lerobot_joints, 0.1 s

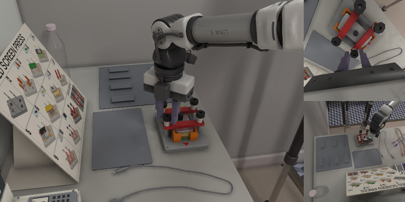R joints -77 101 104 120 88 73 72, 634 142 831, 0 0 -100, -92 39 0, 30. Torso joints 622. Base. Camera 619 706 1268, 8 -82 -57, -100 -10 0
{"j1.pos": -77.3, "j2.pos": 100.7, "j3.pos": 104.2, "j4.pos": 119.9, "j5.pos": 87.6, "j6.pos": 72.6, "j7.pos": 72.1, "grip.pos": 27, "t1.pos": 622.4, "forward.pos": 0.0, "left.pos": 0.0, "turn_left.pos": 0.0}

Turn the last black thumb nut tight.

{"j1.pos": -77.3, "j2.pos": 100.7, "j3.pos": 104.2, "j4.pos": 119.8, "j5.pos": 87.6, "j6.pos": 72.6, "j7.pos": 72.0, "grip.pos": 14, "t1.pos": 622.4, "forward.pos": -0.1, "left.pos": 0.1, "turn_left.pos": 0.0}
